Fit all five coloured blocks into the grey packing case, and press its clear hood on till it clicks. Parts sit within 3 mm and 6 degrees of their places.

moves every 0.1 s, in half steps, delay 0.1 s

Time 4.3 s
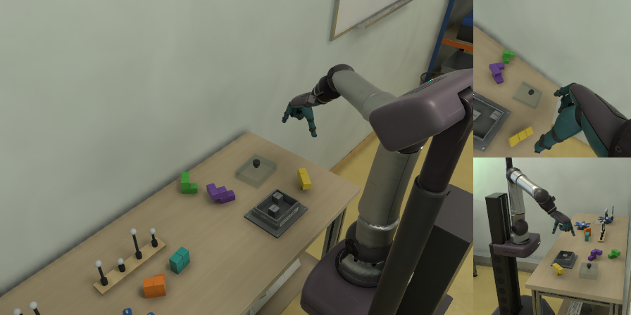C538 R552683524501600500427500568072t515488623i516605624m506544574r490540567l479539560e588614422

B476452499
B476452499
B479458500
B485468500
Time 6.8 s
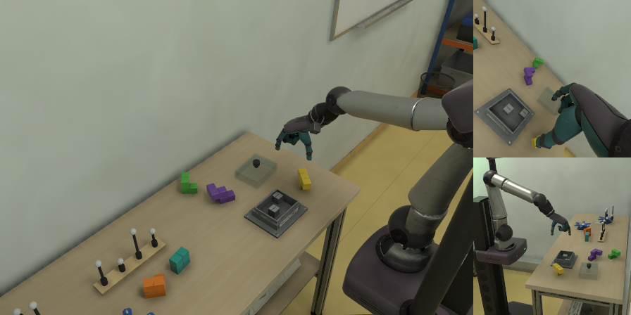C538 R543693501500600501412500547062t515494624i516599625m506544574r490540566l479539560e623615426

R380530391498476500500
R380530391500476502500
R382532391500476502500
R380532389500476502500
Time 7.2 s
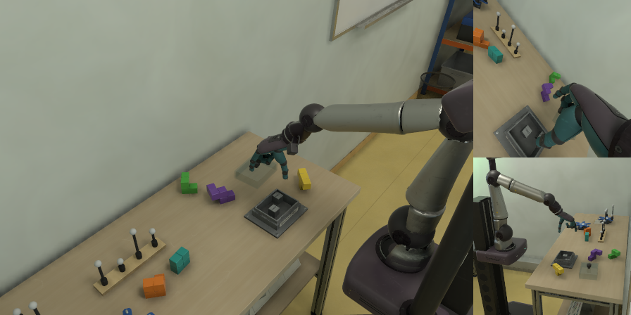C538 R523698483501600500406501534062t515494624i516599625m506544574r490540566l479539560e619615432

R380530391500476502500
R380530389498476502500
R380530391498476502500
R380530389498476500500
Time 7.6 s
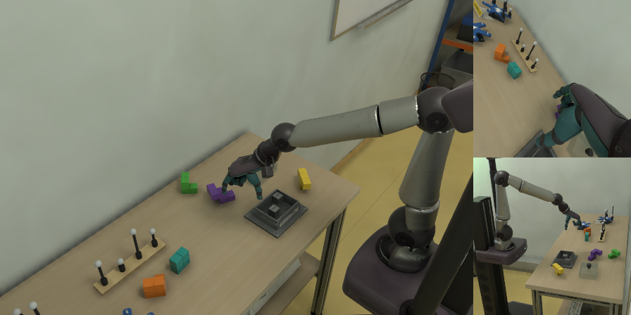C538 R503703465501600500402500521062t515494624i516599625m506544574r490540566l479539560e608615440

R382530391500476500500
R382530391500476502500
R382530391500476502500
R382530391500476502500
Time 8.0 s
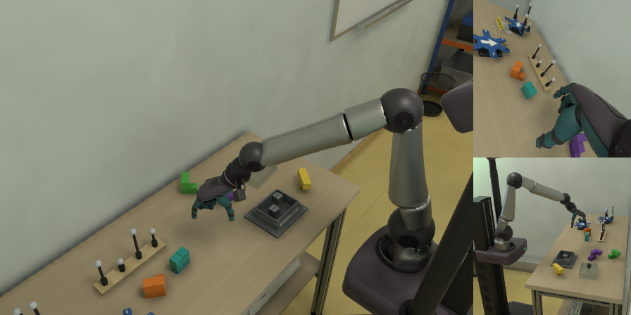C538 R482709447501600500400501507062t515494624i516599625m506544574r490540566l479539560e590619445

R383530393500476502500
R385532395500476502500
R390532400498476502500
R405530411498480502500
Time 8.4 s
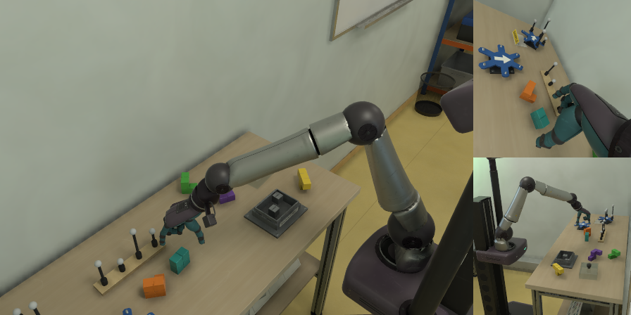C538 R462714429501600500400501494062t515494624i516599625m506544574r490540566l479539560e571628444

R422528428498484502500
R447524451500490502500
R467520470500494502500
hold
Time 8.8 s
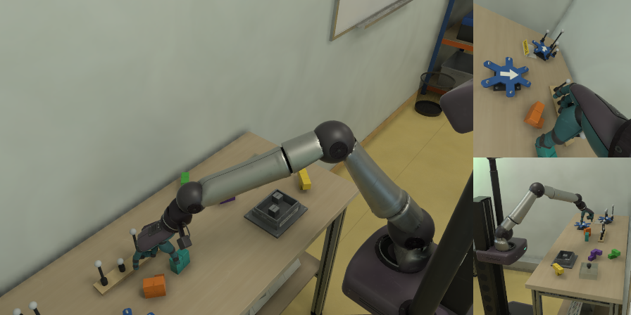C538 R448719417501600500401501484062t515494624i516599625m506544574r490540566l479539560e557638441

hold
hold
hold
hold
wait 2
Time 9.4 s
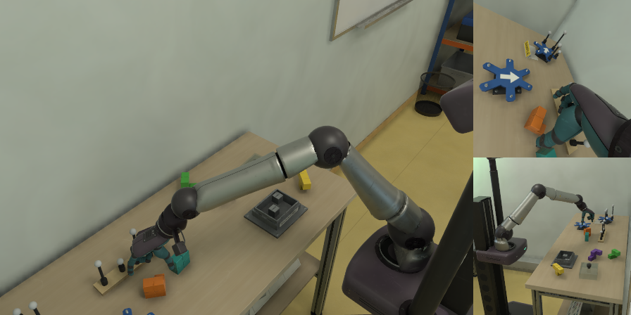C538 R446721415500600500402500483062t515494624i516599625m506544574r490540566l479539560e555640441

R504496499
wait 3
R504512499500498500500t500506500i500493500
R502528500
R502544500500496500500t500506500i500494500
R500552500t499506500i499493500
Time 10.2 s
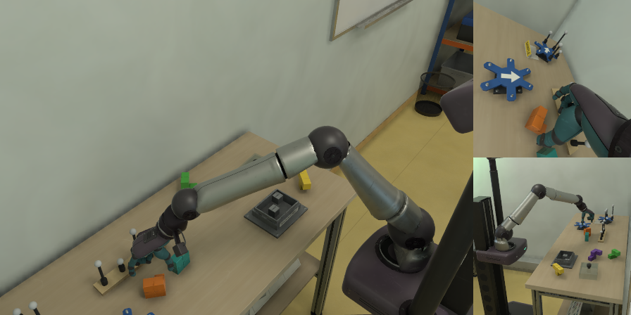C538 R446722415500600500402500482054t515499624i516593625m506544574r490540566l479539560e554641441

R502554500t499506500i499493500
R502548500t500506500i500494500
R504538499t500505500i500494500
R502526500t500505500i500494500
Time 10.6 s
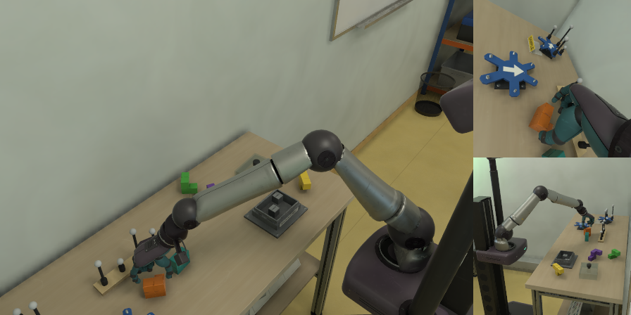C538 R446731414500600500402500481044t515506624i515585625m506544574r490540566l479539560e552644441

Rt500505500i500494500
Rt500504500i500495500
Rt500504500i500495500
Rt500501500i500498500
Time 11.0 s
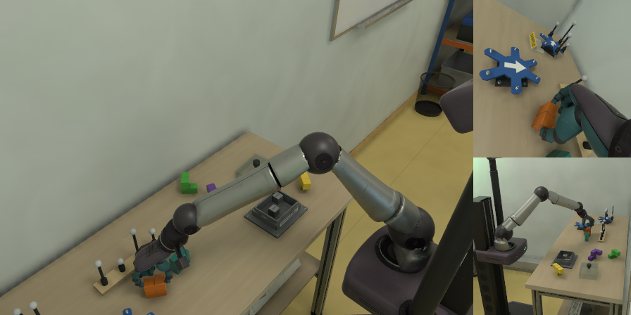C538 R446734414500600500402500481035t515511624i515579625m506544574r490540566l479539560e551645441

Rt501508500i501492500m500500498r500500498l500500498
Rt501515499i501485498m500500497r500500497l500500497
Rt501517498i502483497m500500497r500500497l501500497
Rt501519498i502481497m500500497r500500497l501501497
Rm500500497r500500497
Rm500500497r500500497l500500498
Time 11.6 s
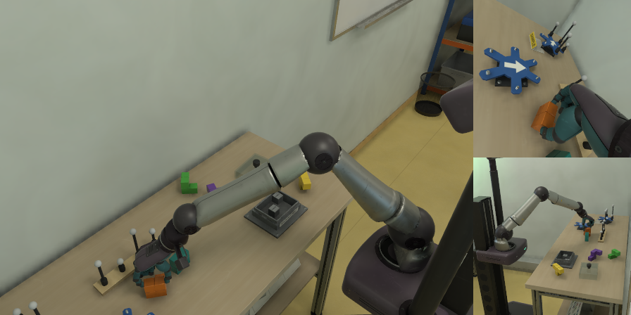C538 R446734414500600500402500481033t515513624i515577625m506544571r490540563l479539556e551645441

Rt501519497m500500497r500500497l500500498
hold
R504492501m500500497r500501497l500501498
R504478501
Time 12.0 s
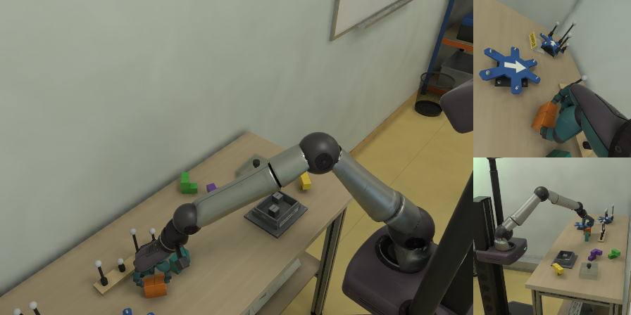C538 R446734414500600500402500481033t515513624i515577626m506544567r490540559l479540554e551645441

R505454503500502500500m501500497l500501498
R507424505500504500500
R522404518500518500500i502481496m500501498r500501499l500501499
R545396540500538500500
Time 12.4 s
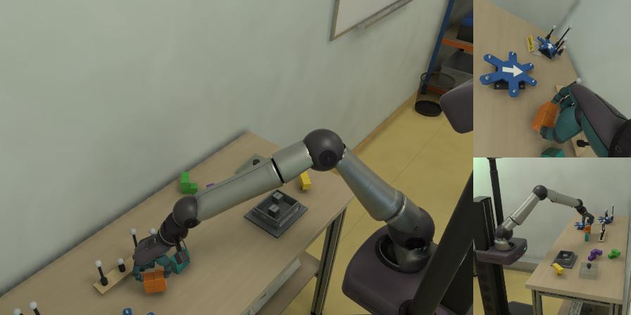C538 R446727415500600500402500482033t515513624i515577626m507544564r490541557l478541552e553643441

R572412565500562500500
R595444587500584500500r499501499
R608472603500596500500
R616490611500604500500
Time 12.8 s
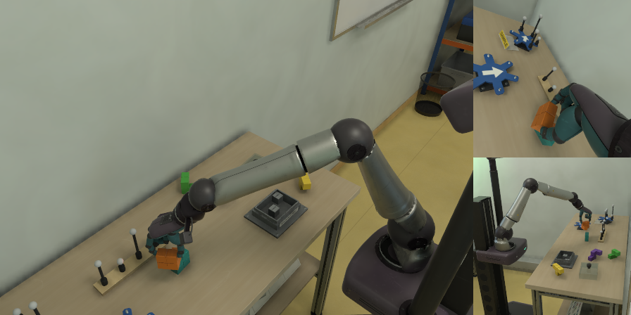C538 R458714425500600500401500517033t515513624i515577625m506545563r490542556l478542551e565631434

R617494615500606500500
R619496615502606500500
R619498615502606500500
R618498613504606499500
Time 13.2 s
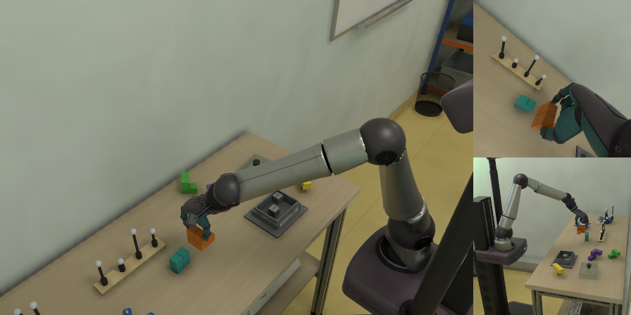C538 R476714443500600499428501569033t515513624i515577625m506545563r490542556l478542551e578624424

R618498613504606499500
R618498611502606498500
R620498611502606498500
R620500613502606498500
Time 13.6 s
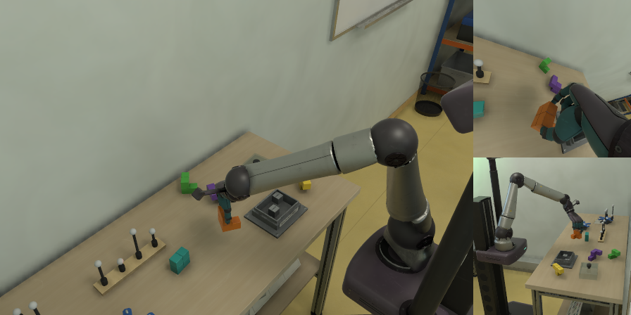C538 R495714462499600499479501598033t515513624i515577625m506545563r490542556l478542551e582622421

R618500611502606498500
R616500609502604498500
R608504599502594498500
R592512584502580498500
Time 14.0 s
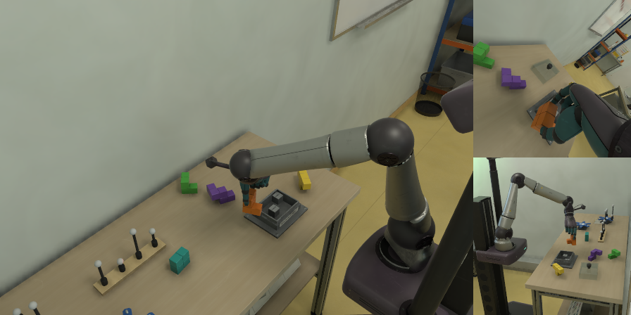C538 R514714480499600500537501593033t515513624i515577625m506545563r490542556l478542551e581623422

R567520560500560498500
R542526536500538498500
R522522520
hold
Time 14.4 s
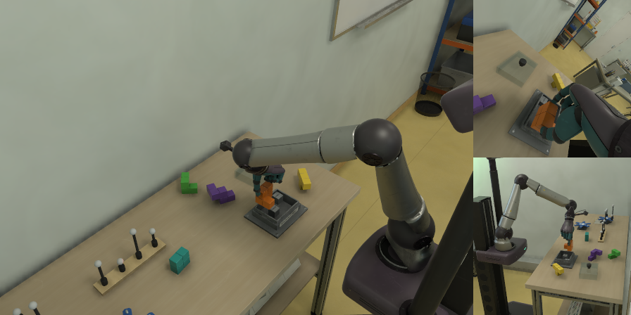C538 R523716489500600500564500577033t515513624i515577625m506545563r490542556l478542551e576625425

R507504503
hold
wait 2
R502504500500502500500
R502510500498502500500
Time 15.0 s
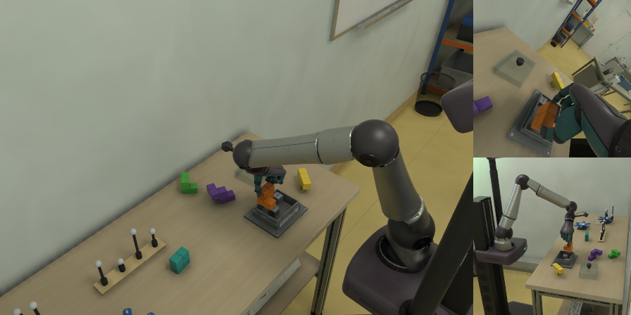C538 R525718490500600500566500575033t515513624i515577625m506545563r490542556l478542551e575626425

R502516500
R502520500
R502526500
R502534500
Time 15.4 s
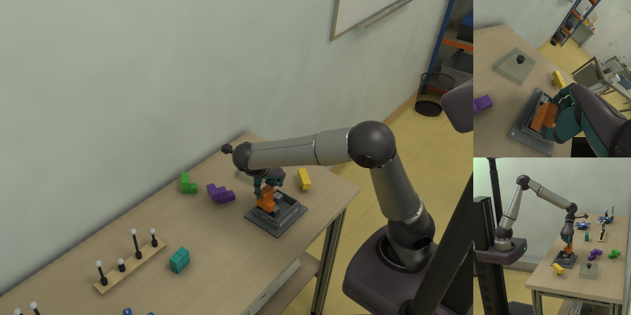C538 R524721490500600499567501575033t515513624i515577625m506545563r490542556l478542551e573627425

R502540502
R504544501
R504542501
R504536499
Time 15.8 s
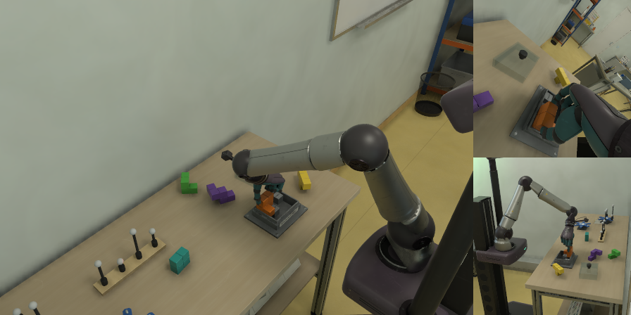C538 R524727490500600499567500575033t515513624i515577625m506545563r490542556l478542551e570629425

R504526499t502519498i501482497r500501500
R502518500
hold
hold
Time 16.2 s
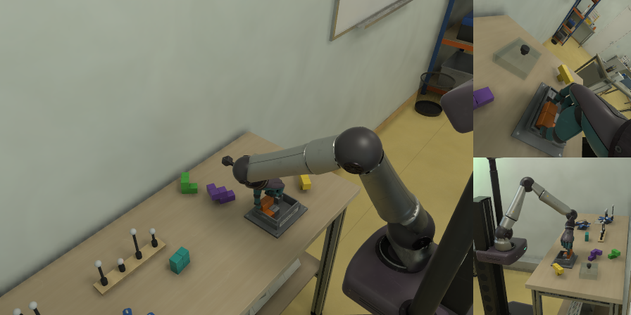C538 R525732490500600499567501575033t516513625i514577625m506545563r490543556l478542551e567630425

hold
Rt501514498i502486498
R502498500t500505500i500495500
Rt500499500i500501500
R502494500t500497500i500503500
R504484499t500495500i500505500
R504472499502502500500t500490500i501512500m500499505r500499502l501498502
R504468499t500495500i501509500m500498507r500498506l500499503
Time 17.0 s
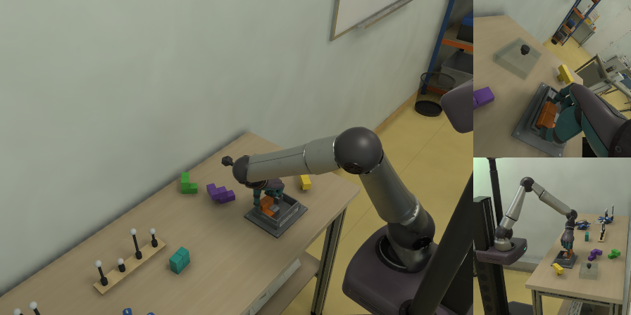C538 R524732490500600499567501575038t515509625i514580626m506545563r490543556l478542551e568630425

R502470500i501505500m500499509r500499504l501498506
R502480502m500500506
Ri500499500m500501504r500500502l500500503
Rl500500502
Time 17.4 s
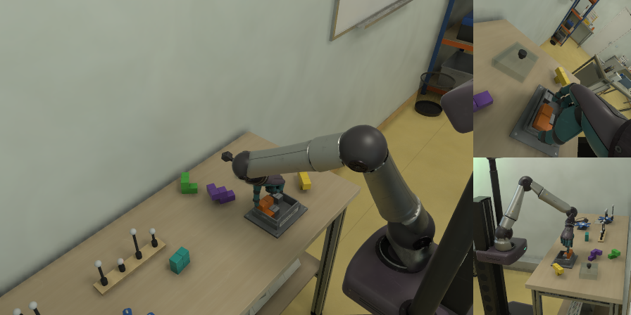C538 R525727490500600500567500574047t516504625i515589626m506543572r490541561l479539557e570629424

Rr500500502l500500502
Rm500500501r500500502
Rr500500502
R500492500500496502500t500510500i500491500r500499503
R495482503500492502500t500504500i500497500r500499502
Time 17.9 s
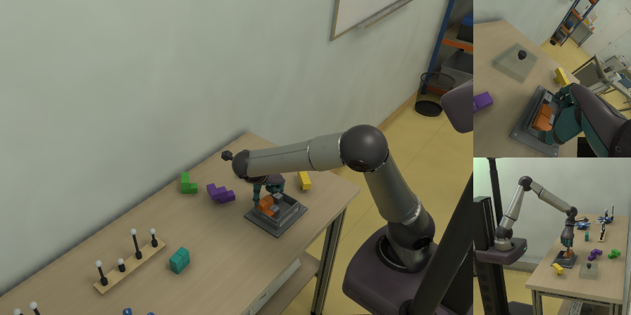C538 R524727490500600500567500574046t516505625i515588626m506544574r490541564l478539559e570629424

R483472507500478502500i500498500
R464470515500462500500t500503500i500496500
R443474522500442500500i500496500
R424482529500424500500
